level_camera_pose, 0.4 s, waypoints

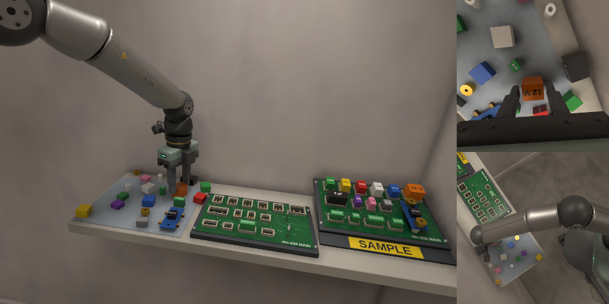R -116 366 651, 0 100 1, 55 -1 84, 44. Base. Camera 401, 2 37 93, 100 -6 0
R471592413500600501555499584044 B500500500

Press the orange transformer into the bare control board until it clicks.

R471592413500600500555500584004
